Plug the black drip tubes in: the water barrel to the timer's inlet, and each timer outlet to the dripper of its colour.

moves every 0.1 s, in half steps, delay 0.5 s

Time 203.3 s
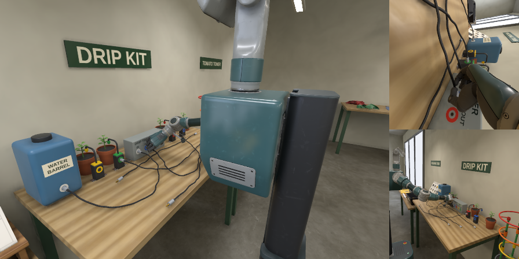C518 R434617504439573531454500411000t518537605i519557607m506543573r490540566l479539559e545561480

Rt499502500i501497500m500500497r500500497l500500498
Rt499501500i500498500m500500497l500500498
Ri500499500m500500497r500501498l500501498
Rt498500501i500499501m500501499l500501499
R491496505499500502500t498500501m500500501r500502501l500500501
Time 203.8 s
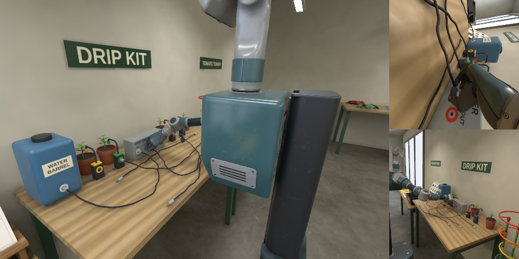C518 R434616504440574531455500411000t519538604i519555606m506544568r490540561l479540555e543562480

R491496505i500499500m500500503r500501502l500499502
R490494503502500499500m500500504r500500503l501499503
R488492503506500498500t498500501m500500504r500499503
R487492506501500502500i500499500l500500502
R485492506493502506500m500500502r500500502
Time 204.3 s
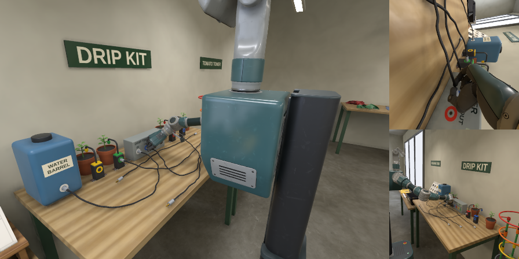C518 R432616505439573530455499411000t520537605i519556608m506544565r490541558l478541553e542562480

R485492506493502506500l500500501
Rm500500501l501500501
Ri500498500
hold
Rt498500501m500500499r499500499l500500499
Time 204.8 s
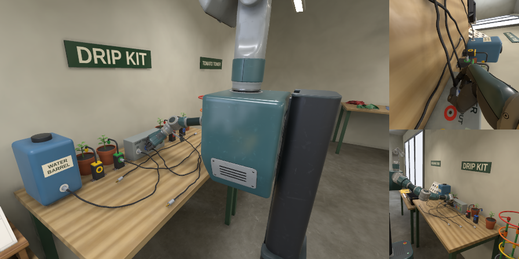C518 R432616505439574529455498411000t520537605i519557607m506544570r491541562l478540556e541562480

R484492509
R482492509504500499500
R480492510510502497500t497501501i500497500m500500499r500500499l500500499
R479492512510502497500t497502500i500496500m500500498r500500498l500501498
R477490515497502503500t497503500i500495500m500500497r500500497
R475492515484502511500i500495499m500500497l501501498
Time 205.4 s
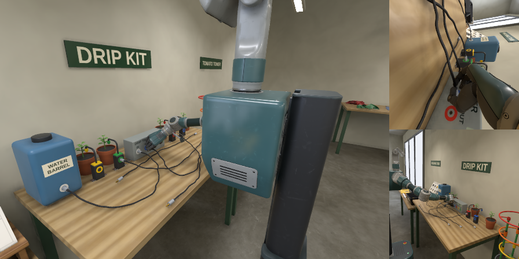C518 R432616505438573528455497411000t520537605i519557607m506544570r490541563l479540556e541563479

R473492516493502506500m500500497r500501497l501501498
R471490516512502497500m500500497l500501498
R472490518515502496500t497504499i501494499r500501498l500500498
Rt497506499i501493499m500501498r500501498l500500498
Rt497507498i501492498
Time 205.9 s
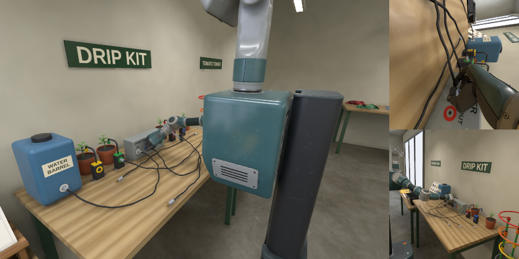C518 R432616505438574527456496411000t521537604i519557606m506544567r490541560l478541554e539563479

Rt497509497i501490498m500501499r500501499
hold
R474490520493504506500
R476492519488504510500
R476492519499504504500
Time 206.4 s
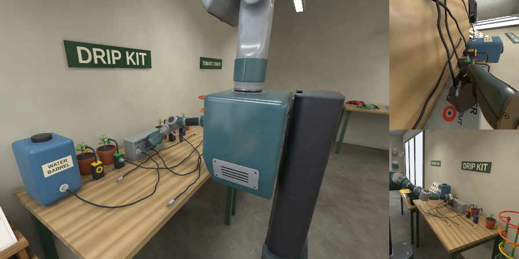C518 R431616505440574531456502410000t522538604i519557605m506545564r490542556l478541551e539562479

R476494519512504497500
R477492521508504498500e482486503
R477492521495504505500e479496500
hold
R477492521497504505500
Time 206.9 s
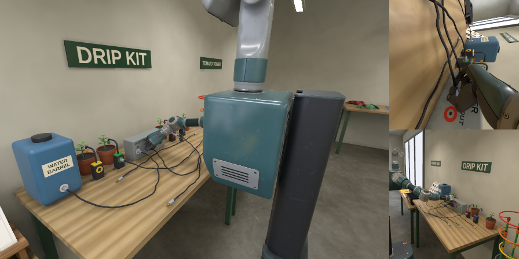C518 R431616505438574528456497410000t522538604i519557605m506545563r490543556l478541551e538564479

hold
hold
R474490520486504508500
R474488520477504513500
R474486518493504506500
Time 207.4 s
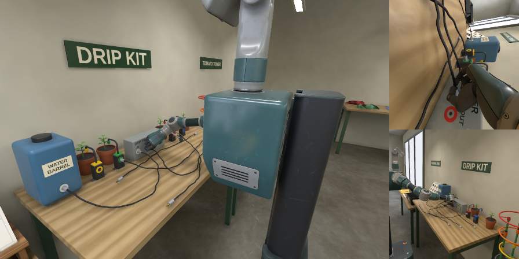C518 R431616505438574528456497410000t522538604i519557605m506545563r490543556l478541551e538563479

R472484518519504495500
R472484518532502487500
R474484520528502490500t496507498i501491499m500500499
R475486522506504500500
R476490519484504511500
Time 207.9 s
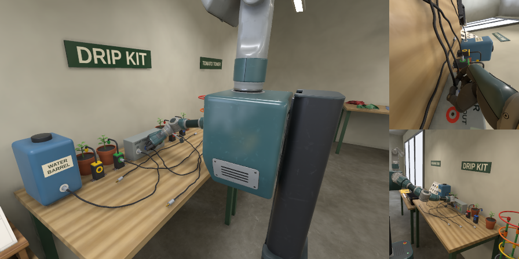C518 R431616505436573522456488411000t522538604i520557605m506545563r490543556l478541551e537565478

R478490517482504511500t496507498i500492499
Rt496506498i500493499
Rt496505498i500494499
Rt496504499
R479490514i500495500
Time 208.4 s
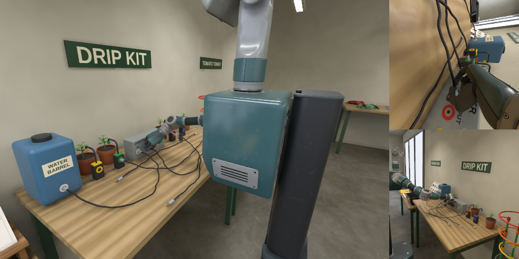C518 R431616506439574529456499410000t523538605i520556605m506545562r490543556l478541551e538563479

R491494507t495501500i499498501m500499503r500499502l500499501
R504494499t495495501i499504502m500498507r500497504l501498505
R507488496t495492502i498509502m500500508r500498508l501497506e521488507
R507476494502500499500t496491502i498509502m500501507r500499507l501499506
R511458495506500498500t496492502m500500506l500500504
R517452495505500496500i499502500r500500502
R518456499505500496500t500499500r500500501
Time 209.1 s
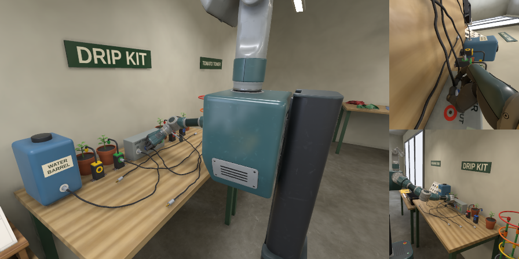C518 R431616506437573527455495411000t522537605i519556606m506544564r490542557l478541551e540564479

R515468500503500497500t500501499r500500501l500500501
R508482498
R503490497t500501500
hold
R501496498
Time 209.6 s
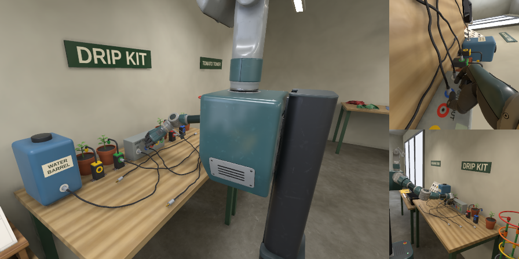C518 R433608506439573530455498411013t517527607i517566608m507543574r490540565l479539559e545558482

hold
hold
R520494484500490500500t500498500i500502500
R540488466501480502500
R555486445501472502500i500501500
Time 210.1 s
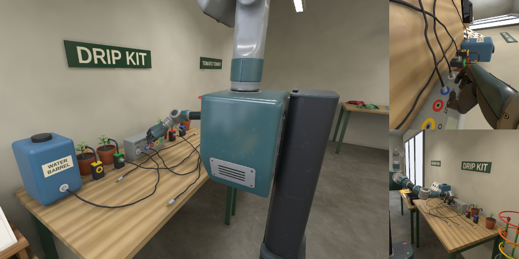C518 R435605506439573531455500411011t517528607i517566608m506543575r490540566l478539560e547556482

R556490426501466502500e544490500
R547496410498462501500e535492499
R539502402498460501500e525494499
R534504399498460501500
R534504399499460502500
R534502399499462502500
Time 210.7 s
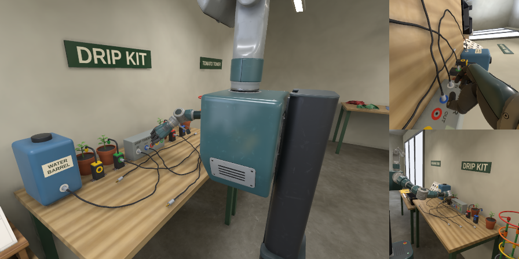C518 R445603496434572520471500404014t517526607i517568608m506543575r490540566l478539560e556555482

R532504400498462501500
R532504400500462500500
R532504400498460501500
R532504400498460501500e489508499
R532504398498460501500e485506500
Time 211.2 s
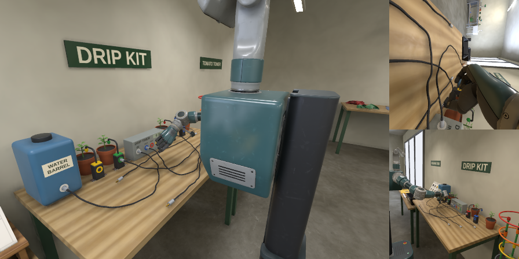C518 R454604470430571496506499400014t517526607i517568608m506543575r490540566l478539560e561554482

R532504398501462502500
R532504400499462502500
R532504400498462501500
R530504400500462500500
R530504398500460500500
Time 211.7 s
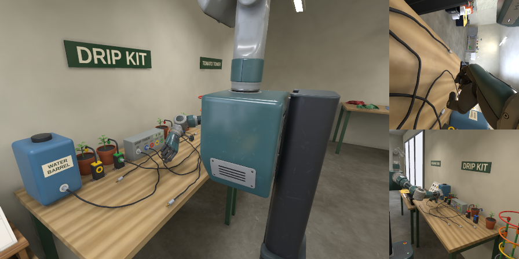C518 R462605444435571472539499408014t517526607i517568608m506543575r490540566l478539560e560556481

R528502401499462502500
R524502416499468502500e461518494
R520502436500476500500
R513502457500484500500
R508502471500490500500
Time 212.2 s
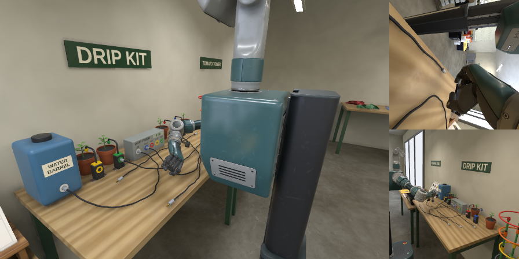C518 R471607418448570452568500426014t517526607i517568608m506543575r490540566l478539560e553562480

R505500482500494500500
hold
R501498496
hold
hold
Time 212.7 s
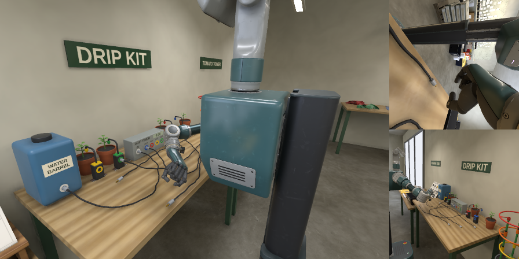C518 R475607403458570442581500441014t517526607i517568608m506543575r490540566l478539560e545566478

R501524496500498500500
R498548494
R500562492
R498562494
R500556494500500500500
R501544496
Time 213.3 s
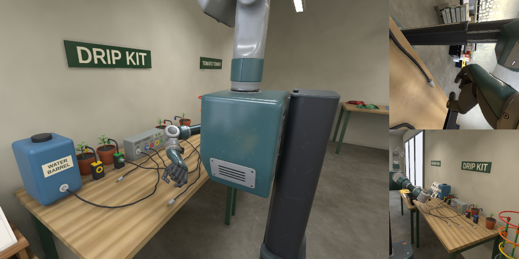C518 R476609402459570441582500442014t517526607i517568608m506543575r490540566l478539560e544566478

R501532498
R501524498
R501518498e496500499
R501512498
R499506498
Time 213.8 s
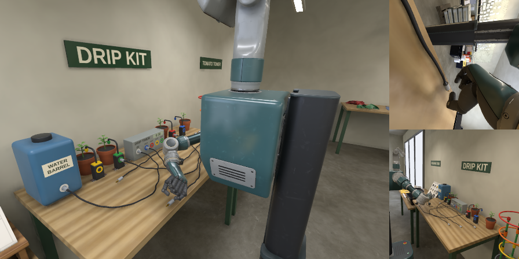C518 R475623400459569441582500443014t517526607i517568608m506543575r490540566l478539560e544573475

R501504498
hold
hold
R499504496t501505500i501495500
hold
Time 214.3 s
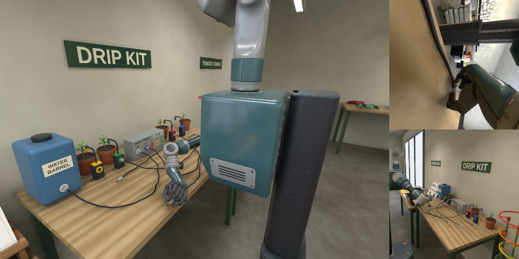C518 R475628401459570441582500443014t517526606i517568608m506543575r490540566l478539560e543574474

R499506496i501495500
Ri501495500
hold
Rt501502500i501495500
Rt501502500
Rt500503500i500495500
hold
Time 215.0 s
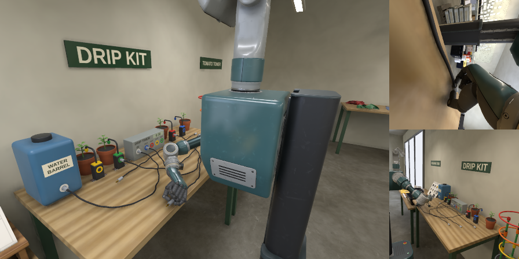C518 R475628400459569441582500443008t517531606i518564608m506543575r490540566l478539560e543574474

Rt501499500i500499500
Rt502506496i502493496m500500498r500500498l501500499
Rt503514492i503486492m500500497r500500497l501500497
Rt503519489i504481489m500500497
Rt502518490m500500497r500500497l501500497
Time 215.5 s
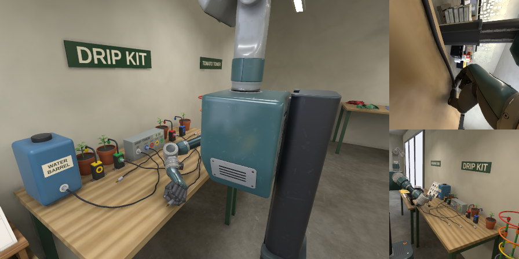C518 R475628400459569441582499443004t517533606i518561608m507543575r490540566l478539560e543574474

R501502502t502519490m500500497r500500497
R501480502501508502500t503519489m500500497r500500497l500500498
R498454507499518504500i504481488m500500497r500500497l500500498
R496436524495528505500t503518489i504482489m500500497l500500498
R491434548495534505500t502515491i503485491m500500497r500501497l500501498
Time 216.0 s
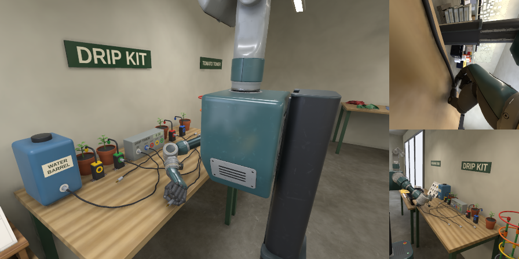C518 R475628400459570441582500443002t517534605i518560607m507543571r490540563l479539557e543574474

R485448573495536505500t501513493i502487493m500500497l500501498
R477466589495536505500t500509495i502491495m500500497r500501498l500501498
R476480598495536505500i502490495m500501498r499501498
R474484601495536505500i502491495l500501499e545466506
R476486600497536505500m500501499r499501499e537468504
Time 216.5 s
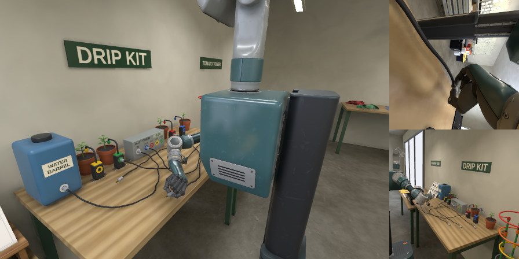C518 R474617406447567448571501429002t518534606i518560608m507543566r490540559l479539553e552568477

R474488601499536504500r500502499l500501500e532472503
R476494598501538502500t500508495l500501500
R474496599501538502500
R474498599500538500500
R474500601500538500500
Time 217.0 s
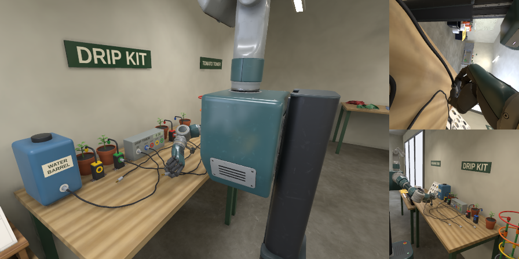C518 R467610432430563465545500411003t518534606i518560608m507544563r490542556l478541551e564559480

R474502599502540499500
R474502599502538499500t501510495
R474504599501538496500e488498503
R472506599500536492500t501509496e477498506
R469508598499536488500t501511495i502489494
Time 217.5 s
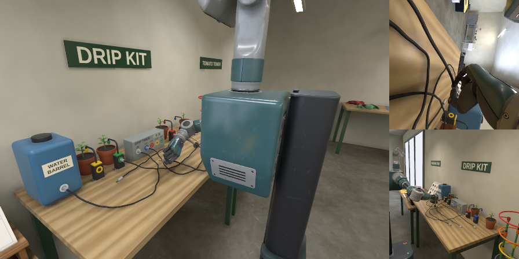C518 R460609459422562489513499401003t517534606i519559608m507545563r490543555l478542551e568556480

R471512595496536485500t501509495i502490494
R471514597495534483500t501512494i502488493
R471512595495534483500t501514493i502487492
R465512584498532484500t502516491i502485490
R463512567498528486500t502517490i502483489
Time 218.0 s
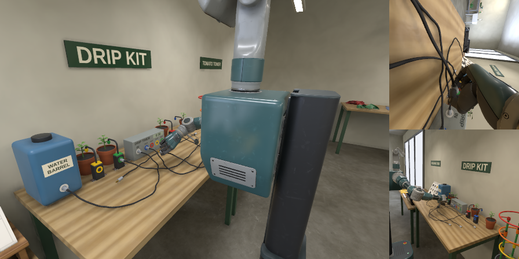C518 R452611487426566514481499402003t517534606i519559608m507545563r490543555l478542551e564556481

R466508543499520490500t503519489i501481487
R473504522500514494500
R484502509501508496500t503517490i503482488
R491500505t503513493i503486491m500501499l500500499e478494502
R494498502499502498500t502508495i501490494r500501499e485496500
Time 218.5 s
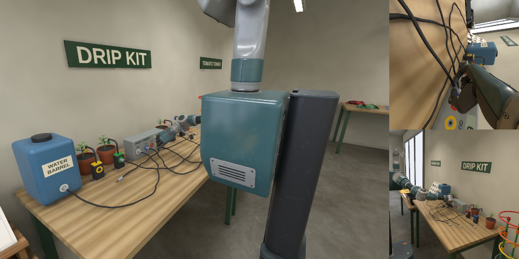C518 R444615511442576529454499411002t517535605i520559608m507545563r490543555l478542551e550558481

R498498499500502500500t502508496i502491495e492500500
hold
Rt500508496m500500501r500499501l501500501
hold
hold
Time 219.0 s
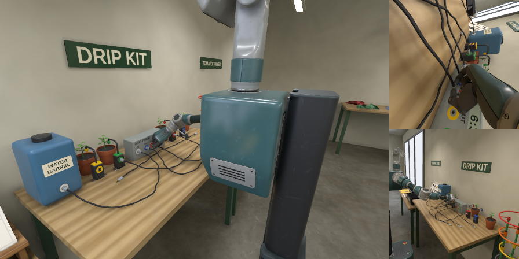C518 R440616515448579532447500415003t518534606i518559608m507546562r490544555l478542550e544558481

hold
hold
hold
hold
hold
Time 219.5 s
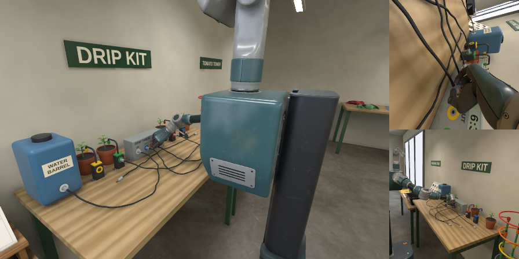C518 R440616515448579533447500415003t518534606i518559608m507546562r490543556l478542551e544558481

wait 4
R498502499499492498500
R494504502499486496500
R492502502
R492498502499496498500
R494498502
R494496502
R494496500
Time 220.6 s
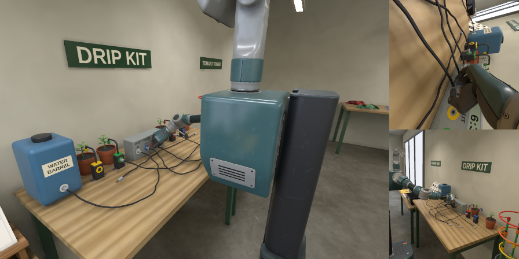C518 R440617515447579531450500413003t518534606i518559608m507546563r490543556l478542551e541559481

R496494499
R496494499
hold
R496494499t500510495i502489494
Rt500512493i502487492
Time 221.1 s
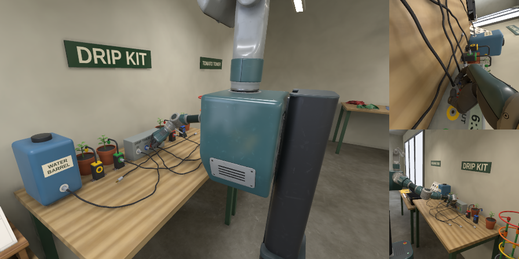C518 R438617516447580528453500412003t518534606i518559608m507546563r490543556l478542551e537559480

R498496501t500515492i503486491
Rt501517491i504484490
Rt501518489i504482488
Rt501519488i504481487
Rt501522486i505479485
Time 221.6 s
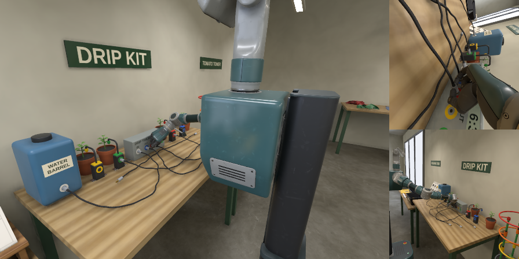C518 R437616517447580528453500412003t518534606i518559607m507546563r490543556l478542551e536559480

R496496501501500502500t502525483i505477482
R492496502503500503500t502527482i505475481
R489494505507502509500
R487494506508502512500
R491494505
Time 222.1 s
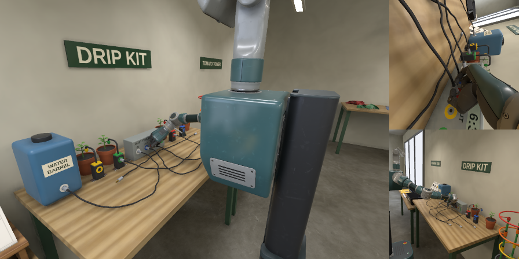C518 R437616517447580528453500412003t519534606i519559607m507546563r490543556l478542551e536559480

hold
hold
R498496501t500520486i504479486
R505498496501500502500t500507496i501492496
R512500492501500504500t500499500i500501500
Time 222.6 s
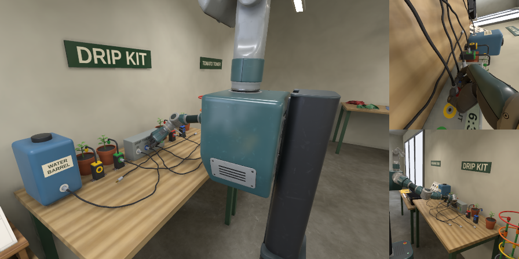C518 R436616517443576531453501412002t520535606i519560608m507546563r490543556l478542551e537560480

R519500486501498504500t500499500
R526500480501496504500t500498500i500502500
R525500478501496504500t501498500i500502500
R515500486t500498500i500502500
Rt499499500m500499505r500499502l500499501
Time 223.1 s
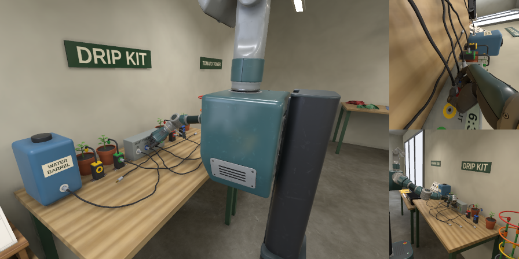C518 R436616517442575531453501412003t520535607i519559608m507546563r490543556l478542551e539560480

Rt498499500i499501500m500498507r500498506l501498505
Rm500498507r500499504l500498504
Rm500500506r500497504l501499506
Rm500500505r500498504l500499504
Rt499503500i500497500r500499505l501499504
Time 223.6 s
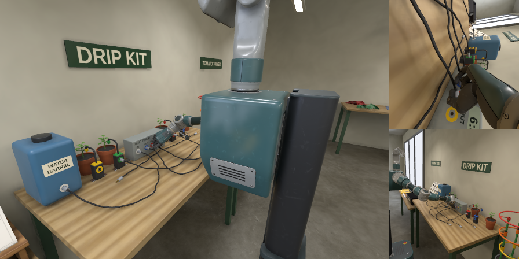C518 R440617514439573531455500411007t520532607i519563608m507546563r490543556l478542551e545561480

Rt500503499i501498499l500500502
R501496498t501510496i502491496m500500498r500501500l500500499
R501496498501500502500t500503500i500497500m500500501r500501501l500501500
Rt501505497i501494497m500500499r500501499l500500499
R498498499t501511493i502488493m500500497r500500497l501500498
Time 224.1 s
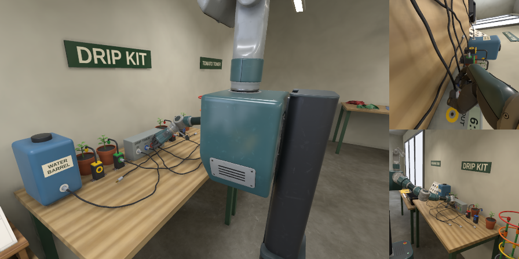C518 R440617514439574531455500411007t518531607i518563608m507544573r490539563l479539558e545561480

R494498500t501511493i502489494l501500497
R490496501t500506497i500493497m500500497r500500497
R488494503t499504499i499495499m500500497r500500497l501501498
R487492506m500500497l500500498
R486490508t499503500m500500497r500500497l500500498
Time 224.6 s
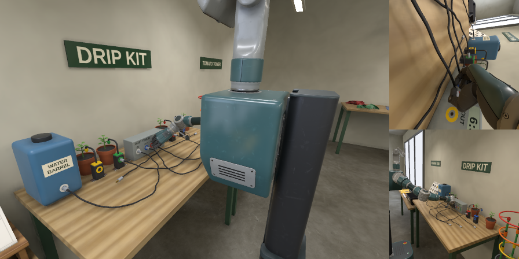C518 R440616514439573531455500411000t518537605i519557606m507543573r490541565l478539559e545561480

R484490509i501496499m500500497l500500498
R484492509t498502500i500497499m500500497r499501497l500501498
Rt498501500l500501498
Rt498500501i500498500m500501499r499502499l500501499
Rm500501501r500501501l500500501
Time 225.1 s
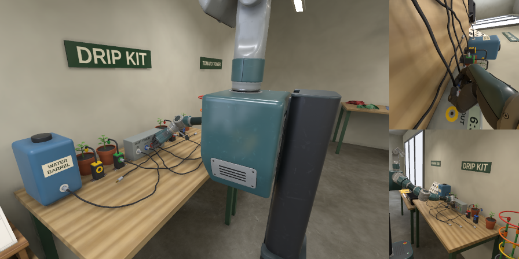C518 R439616515439573530455500411000t520538604i519556606m507544567r491540560l479540555e543561480

Rm500500502
Rr500500502
R485492506497502503500
R481490507493502506500
R477490508504502501500e476492503
R476490511513502494500t498501501i500497500r500500499
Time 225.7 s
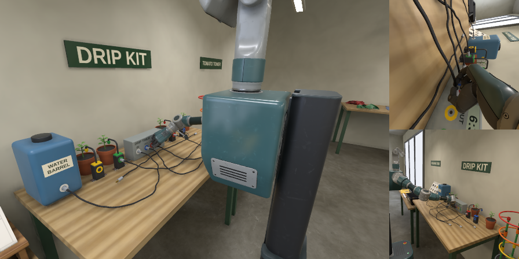C518 R438616515439573530455500411000t520538604i519557606m507544566r490542558l478541553e541562480

R477490513506502498500t498502500i500496500m500501499l500500499
R477492513490502507500t497504499i500494499m500501498r500501498l500501499
R477492515479502514500t497505499r500501498l500501498
R475490515479502514500t498506499i501493499m500500498r500501498
R475488513497504505500i501493499
R473486514519504493500t498506498
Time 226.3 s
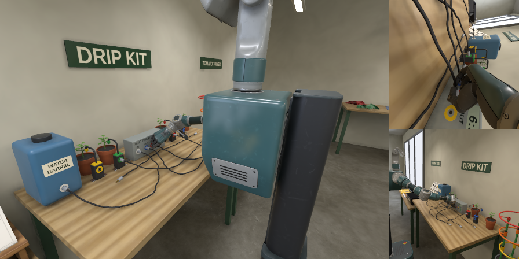C518 R438616515441574532455503411000t521538604i519557606m507544566r490542559l478541553e540560480

R473486514528502488500
R473488516525502491500i501492498
R475488515506504500500t497507498
R476488517488504510500t497508498i501491498
R475490515484504511500t497509497
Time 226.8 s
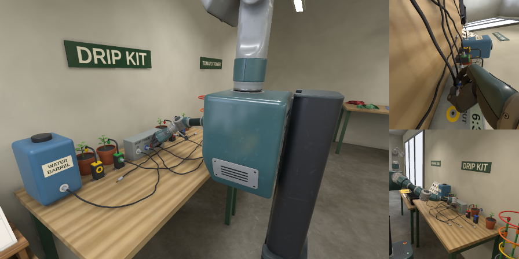C518 R438616515437573525456492411000t521538604i519557605m507545563r490543556l478542551e538562479

Ri501490497
hold
R478488510501502502500t497508497
Rt496507498i498491498
R481490507t496506498i498492498
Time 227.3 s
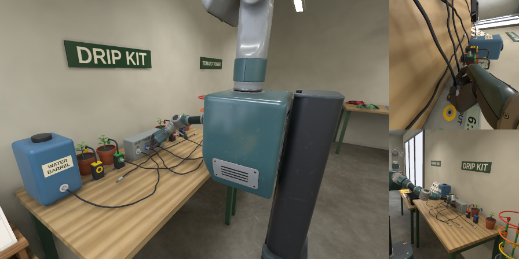C518 R437616516439574529456499410000t522539603i520557605m507545563r490543556l478542551e538562479

R493492504t496503499i499495499m500500502r500499502l501500501
R502492499t497496501i500503501m500499507r500497504l501497503e512490507
R505484496500502500500t497491502i499508502m500500508r500498508l501498507e517486508
R507474496t496490503i498509502
R513458494504500499500t496490503i498507502m499500505l500500504
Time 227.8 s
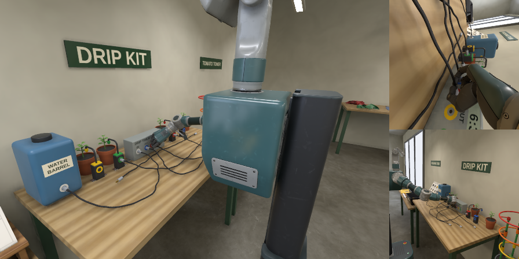C518 R437617516438574528456497410000t522539604i519557605m507545563r490543556l478542551e538562479

R517448495506500498500t497495501i499502500r500500502
R519454495t500499500m500500502l500500501
R513466496501500498500t501501499m500500501r500500501
R508480498
hold
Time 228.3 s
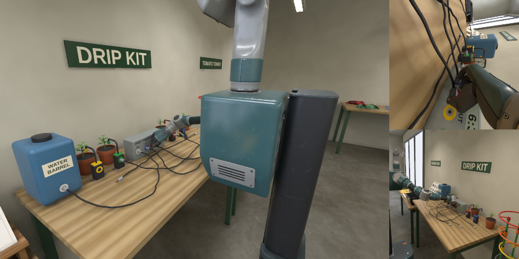C518 R438614516438573529455497411010t518530607i518565608m507544571r490540564l479539558e543559481

R501496498t500501500
hold
hold
hold
R518494484500492500500t500497500i500503500
